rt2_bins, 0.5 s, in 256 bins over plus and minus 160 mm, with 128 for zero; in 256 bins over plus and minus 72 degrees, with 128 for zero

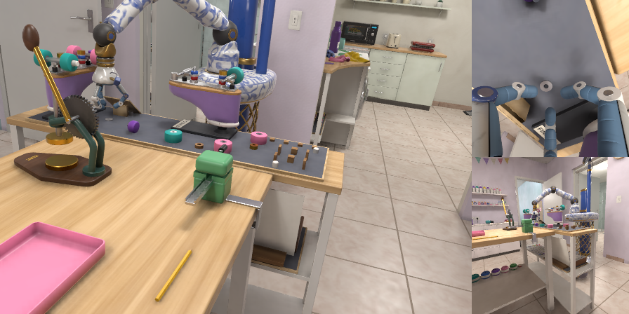R 573 -241 840, 1 0 -100, 50 -87 1, 38, tips 0 -29 133, 22 13 133, -22 13 133. Base. Camera 1678 587 1246, -88 -26 -39, -32 94 10

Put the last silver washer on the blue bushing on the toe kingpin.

0 128 128 128 128 128 128 201 128 131 128 127 128 128 128 128 128 128 128 128
